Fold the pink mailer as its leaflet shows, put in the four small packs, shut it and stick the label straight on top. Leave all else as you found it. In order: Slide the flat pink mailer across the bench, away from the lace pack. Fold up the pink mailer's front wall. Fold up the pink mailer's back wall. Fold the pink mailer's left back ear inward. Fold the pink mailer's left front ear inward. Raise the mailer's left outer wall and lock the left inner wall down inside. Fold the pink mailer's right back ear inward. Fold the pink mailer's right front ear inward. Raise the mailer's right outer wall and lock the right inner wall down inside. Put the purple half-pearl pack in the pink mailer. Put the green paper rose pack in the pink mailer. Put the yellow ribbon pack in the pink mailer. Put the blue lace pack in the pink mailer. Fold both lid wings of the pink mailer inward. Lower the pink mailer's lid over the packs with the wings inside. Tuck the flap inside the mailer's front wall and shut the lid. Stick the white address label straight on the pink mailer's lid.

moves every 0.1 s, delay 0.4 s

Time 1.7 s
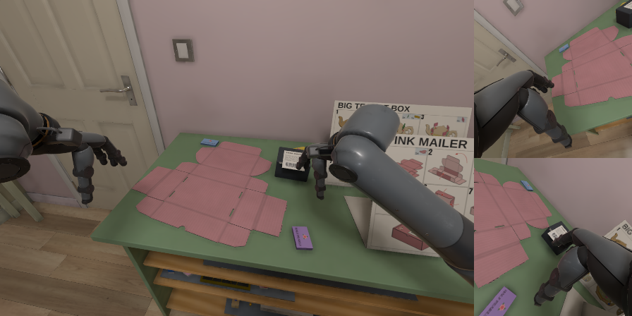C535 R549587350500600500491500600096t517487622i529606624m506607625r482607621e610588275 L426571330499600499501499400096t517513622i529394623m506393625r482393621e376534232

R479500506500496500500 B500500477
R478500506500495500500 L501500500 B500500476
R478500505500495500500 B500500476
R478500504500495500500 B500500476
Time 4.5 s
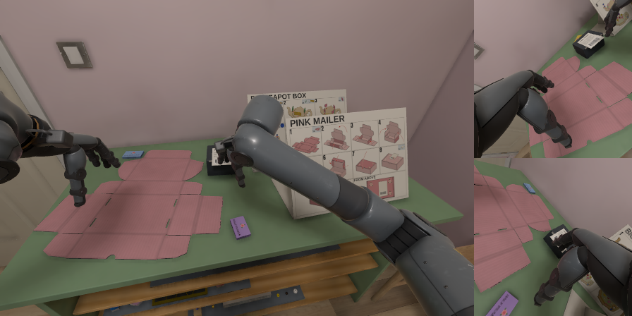C535 R495587359500600500455500589096t517487622i529606623m506607625r482607621e578584302 L423571328499600499503499400096t517513622i529394623m506393625r482393621e375537228

hold
L497499501
L490497503501499500500
L482494506502497500500
L475492508503496500500e498508497
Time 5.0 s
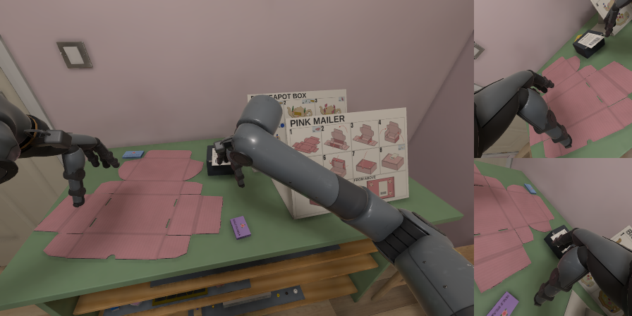C535 R495587359500600500454500589096t517487622i529606623m506607625r482607621e578584302 L423571328499600499503499400096t517513622i529394623m506393625r482393621e375537228

L467491510503496500500e497512497
L460492511503495501500e496515497
L453493511503494500500e496517498
L450496511503495500500e496519499
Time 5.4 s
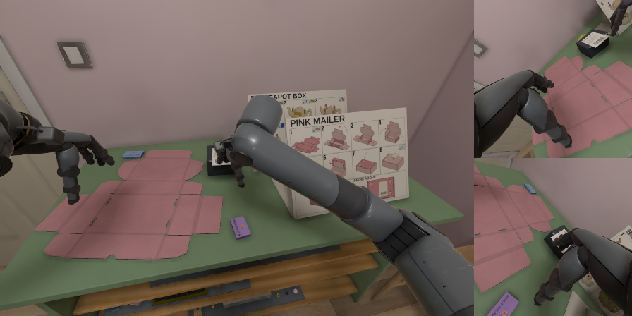C535 R495587359499600500454500589096t517487622i529606623m506607625r482607621e578584302 L419569330499600501505501400096t517513622i529394623m506393625r482393621e375538227

L448501510502495500500e496523502
L449506510501495499500e496526505
L450512511500496499500e497527509
R501500500 L456518513499498499500e498526513
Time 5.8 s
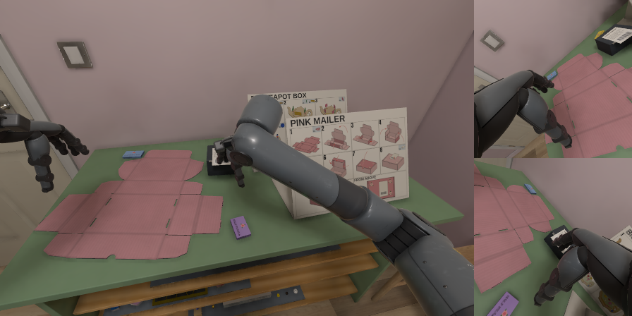C535 R495587359499600500454500589096t517487622i529606623m506607625r482607621e578584302 L401566334499600505513505401096t517513622i529394623m506393625r482393621e373544226

Re501500500 L462523515498499499500e500525518
L470527516497501499500e501525522
L478531518496503499500e503524524
R499500500 L485531520495504500500e504519528
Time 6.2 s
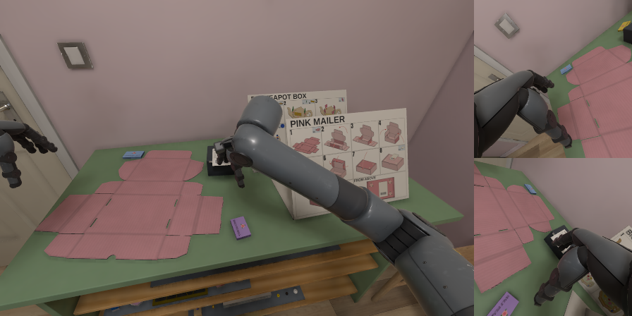C535 R495587359499600500454500589096t517487622i529606623m506607625r482607621e578584302 L379569339500600506520506402096t517513622i529394623m506393625r482393621e372555228

L492530521495505501500e505515528
L498528522495506502500e507515528
L503523521495506503500e508511527
L506520519495506503500
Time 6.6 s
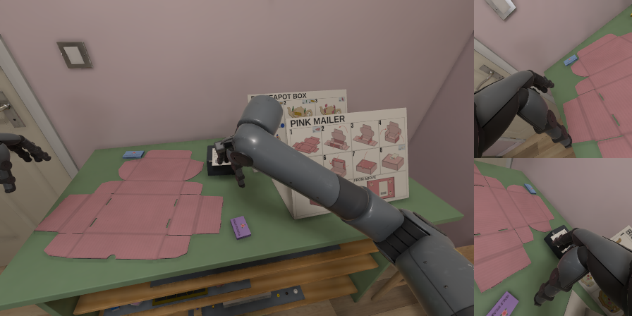C535 R495587359499600500454500589096t517487622i529606623m506607625r482607621e578584302 L365581345503600501518500402096t517513622i529394623m506393625r482393621e372566238

L507516517496506503500
L507512514497506503500
L506508511498505502500
L504505508499503502500
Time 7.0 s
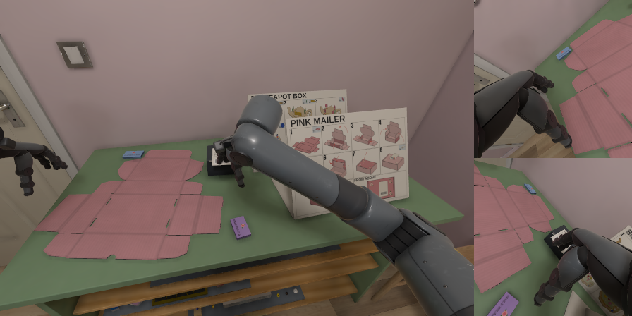C535 R495587359500600500455500589096t517487622i529606623m506607625r482607621e578584302 L363594354501600492509492401096t517513622i529394623m506393625r482393621e375572250

L503502504499501501500
L501500501
hold
L500500500
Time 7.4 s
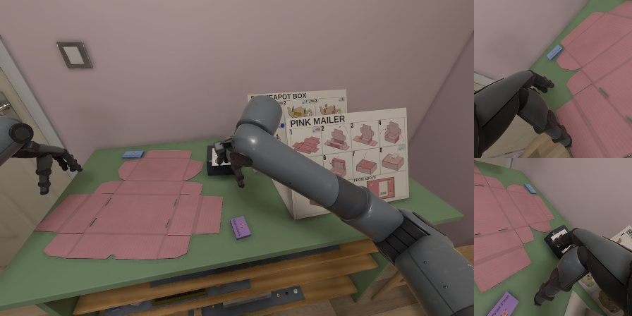C535 R495587359500600500455500589096t517487622i529606623m506607625r482607621e578584302 L366600361496599486501486401096t517513622i529394623m506393625r482393621e378573259

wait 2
R498501500500501500500 Lm500501500r500501500
R487510502498506499500t500506502i499494501m500494500r501494500 L501504500t500495502i499506501m500506500r501506500
R475519505496512497500t500511502i499489501m500488500r501488500 L501508500500501500500t500489502i499511501m500512500r501512500
R469523506495514496500t500505502i500498501m500498500r501494500 L500507500t500492502i500504501m500502500r500506500
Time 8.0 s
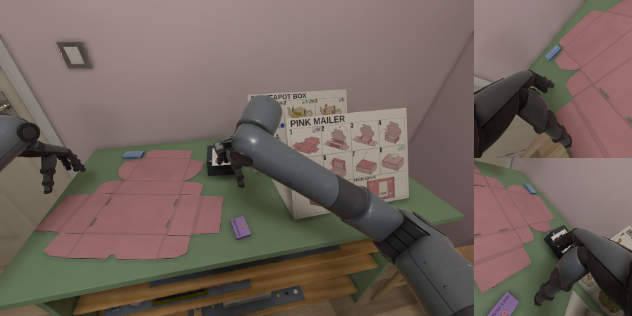C535 R495587359500600500454500589096t517487622i529606623m506607625r482607621e578584302 L367600362495599485500485401096t517513622i529394623m506393625r482393621e379573260

R469523506495514497500t500516503i500493502m500495501r500495500 L499503500t500497500i500501500m500501500r500501500
R471523505495515497500t500503500i500496500m500496500 Lt500497500i500503500m500503500r500502500
R473521505495514497500t500508501i500494501m500496500 Lt500489502i499508501
R483513503497508498500t500517501i500492500m500495500 Lt500499500i500501500m500501500r500502500
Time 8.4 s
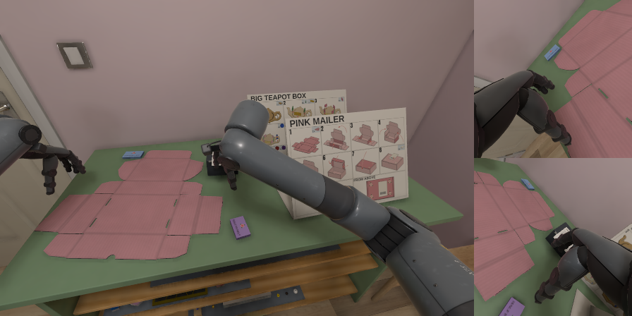C535 R489592360501600497463504593091t517493624i528599625m506601625r483600621e572584304 L367602362495599486499485401091t517508623i528401625m506399625r483400621e378574260

R494504501t500495499i501505499m500499500 Lt500499500i500501500m500501500r500501500
R501500500t500492498i500503498 L502499500t500490500i500505500m500504500
R502499499501500501500t500496499i500502499m500498499 L502499500t500502500i500499500m500501500
Rt500495499i500502499m500501500 Lt500494500i500503500m500503500
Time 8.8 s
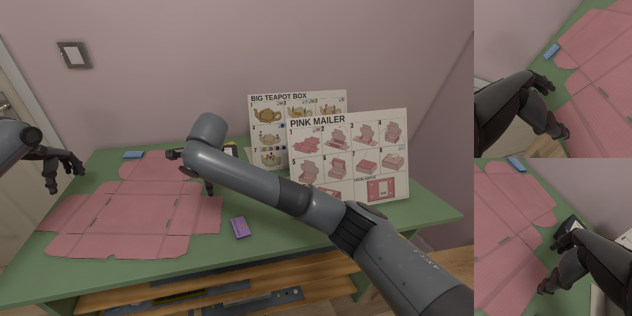C535 R476602362505599487485514598076t517502625i528593626m506596625r483596621e555582307 L367603362495599486499485401079t517500624i528406625m506403625r483404621e378574260

R499500500t500499500i500500499m500500499 Lt500507499i500497500m500499500
R499503500t500496499m500502500 L500503499
R499516499 L502517498i500497499
R499529497 L504531497t500503499
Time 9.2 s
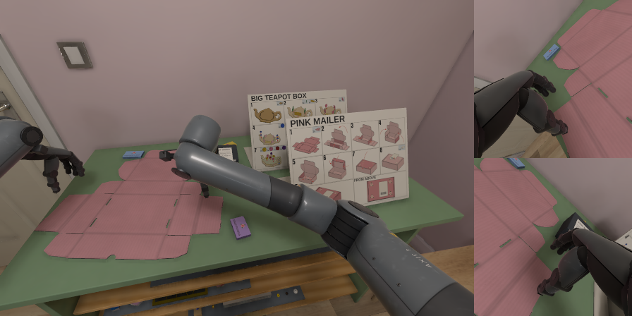C535 R475603362505599487487514598076t517502624i528594625m506594625r483596621e554582307 L367603362495599485499485401071t517494625i528408625m506406625r483404621e378574260

R499530497 L504533497500501500500
R499524497 L503526497
R499518497 L502518498
R499513498 L502513498
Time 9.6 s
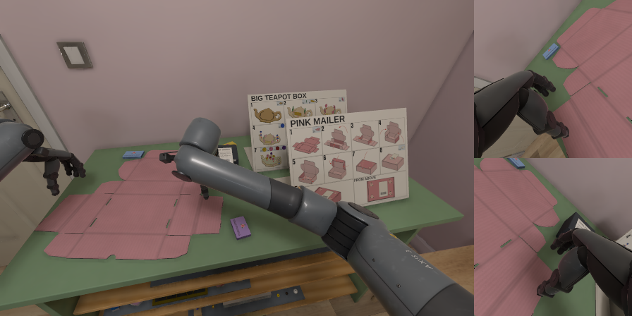C535 R475606362505599487487514598079t517499624i528594624m506595624r483596621e554584306 L367606362495599485499485401078t517500624i528406625m506405625r483404621e379576259

R500507499 L501507499
hold
Ri500501501
hold
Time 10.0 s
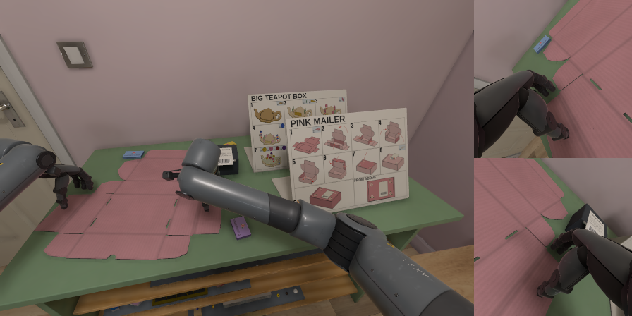C535 R474617361505599487487514598080t517498624i528594624m506595624r483596621e555589304 L369618360495599485498485401080t517502623i528405624m506405625r483404621e379580256

R500502499 L500500499
R499502492 L503500492
R499501484 L505501484
R501500476i500499500 L505501477
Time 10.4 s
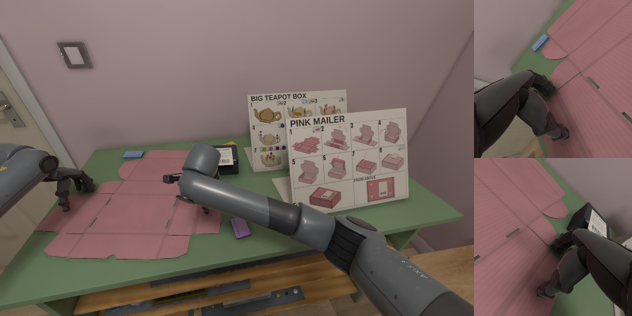C535 R474618361504599488487513598080t517498624i528594625m506595624r483596621e555590303 L369620360495599486498485401080t517502623i528405624m506405625r483404621e379581256

R503499473i500498500 L505501472
R503498476499498500500i500498500 L504502471500499499500
R502499481499497500500i500498500 L503501471499497499500
R501500483499496499500i500499500 L503500471499496500500i500501501
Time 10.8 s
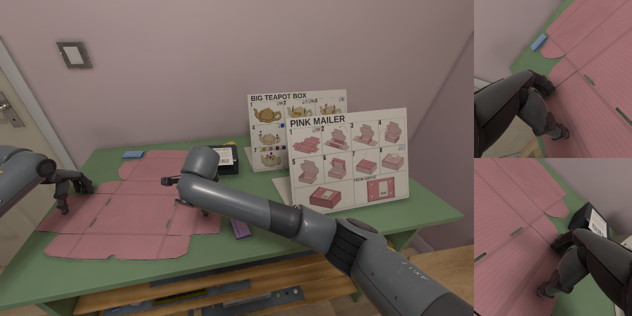C535 R474618357504599488487513598081t517498624i528597625m506595624r483596621e556591302 L370620357495599486498485401080t517502623i528405624m506405625r483404621e378581251

R501501484499496499500 L503500471499496500500
R501501485500496500500 L503499471499496500500
R501501485500496500500 L503499472499496500500
R501501485499496500500i500501500 L503500472499497499500
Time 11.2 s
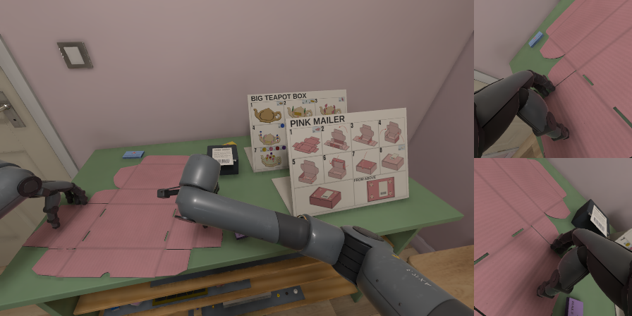C535 R475618347504599487485513598080t517498624i528595625m506595624r483596621e559595301 L372620344496599486500486401080t517502623i528405624m506405625r483405621e375580239

R501500485499496500500 L502501472500497499500
R502500485499496500500 L502501472500496500500
R502500485500496500500i500499500 L503501471499496500500
R501500486500496500500 L503501471499496500500i500500499
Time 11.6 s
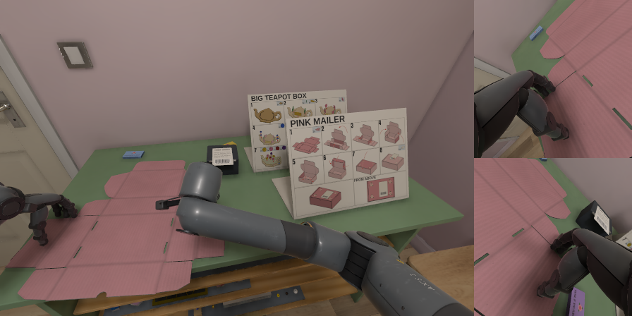C535 R475618340506599488479513597080t517498624i528595625m506595624r483596621e562597299 L373619331496599486507486401080t517502623i528405625m506405625r483405621e374580226

R501500486500496500500 L502500472499496500500
R501500486499496500500 L502499472499496500500
R501500486499497499500 L503499473499497500500
R501500491500498499500 L502500484499498500500
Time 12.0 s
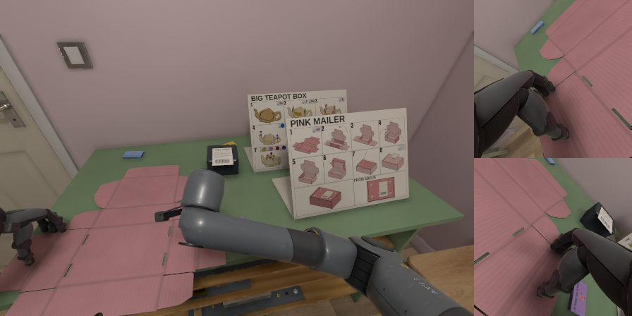C535 R476618333506599488473513595080t517498624i528596625m506595624r483596621e564598298 L374619319497599486512486402080t517502623i528405625m506405625r483405621e377583213

R500500497500499500500 L500501495
hold
hold
R500500498 L501500497i500500501
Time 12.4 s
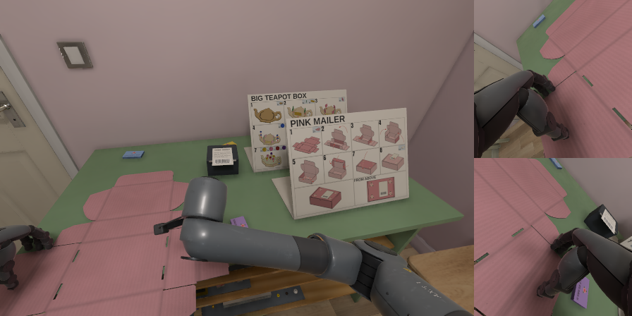C535 R477618327507599488468514594080t517498624i528595625m506595624r483596621e566600296 L375619306498599485518486403080t517502623i528405624m506405625r483405621e382586202

R501501496 L501500495
R501499497 L501498496
R501495499501500500500 L501495499
R501487499507500502500 L499488502
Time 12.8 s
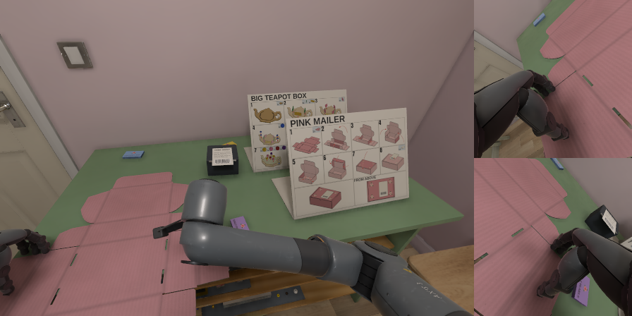C535 R477618326507599488467514593080t517498624i528595625m506595624r483596621e566600296 L375619305498599485519485403080t517502623i528406624m506405625r483405621e383586201

R502482499513501504500 L498483502
R502487499510501504500 L499487501
hold
R500500500
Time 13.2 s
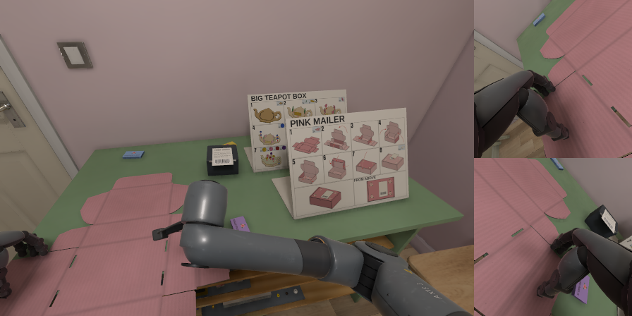C535 R477617325507599489467513593080t517498624i528595625m506595624r483596621e566600296 L376618303498599485519485403080t517502623i528405625m506405625r483405621e383586200

hold
hold
hold
hold
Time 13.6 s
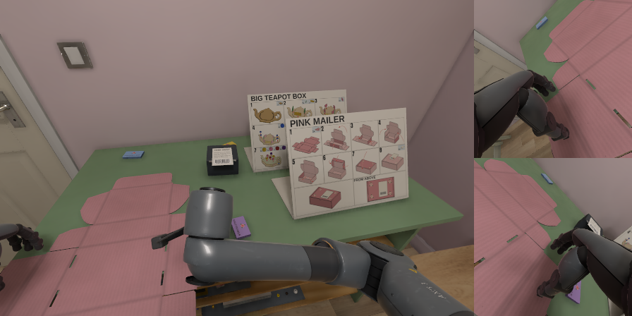C535 R477612326502600501467499595080t517498624i528595625m506595624r483596621e568600296 L375613304498599485519485403080t517502623i528405625m506405625r483405621e382585201

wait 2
R501497500 L500497500
R501491500e501490501 L500491500e500491499
R500484500e501482501 L500484500e500483499
R500482500e500480500 L500481500e500480499
R500486499e500485500 L500486499e501485499
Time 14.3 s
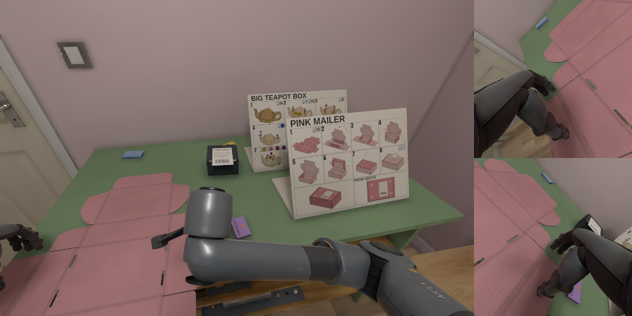C535 R477612325502600501467500595080t517498624i528595625m506595624r483596621e568599296 L375613304498599485519485403080t517502623i528405625m506405625r483405621e382585201

R500493500 L500493500e500491499
Le500499500
hold
hold
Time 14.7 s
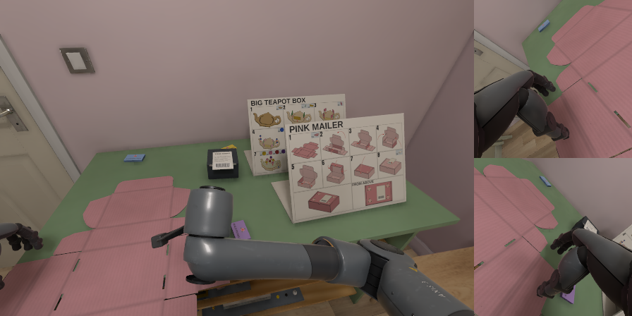C535 R477611326502600501467500595080t517498624i528595625m506595624r483596621e568599296 L375613304498599485519485403080t517502623i528406625m506405625r483405621e382585201

hold
hold
B493500497
B481500491
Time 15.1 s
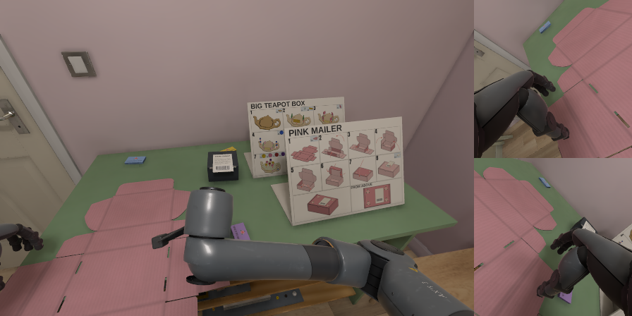C535 R477612326502600501467500595080t517498624i528595625m506595624r483596621e569599296 L375613304498599485519485403080t517502623i528406625m506405625r483405621e382585201

B468500484
B456501479
R501498497 L501498497 B447501475
R501499498 B442502473
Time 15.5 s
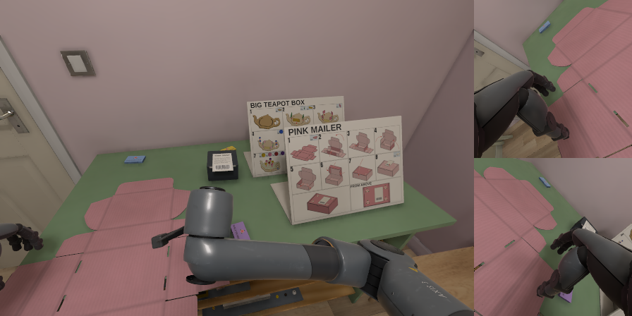C535 R477612325502600501467500595080t517498624i528595625m506595624r483596621e568599296 L375613303498599484519485403080t517502623i528406625m506405625r483405621e382585201

B441502474
L500500500 B444501476
B450501480
B459501482
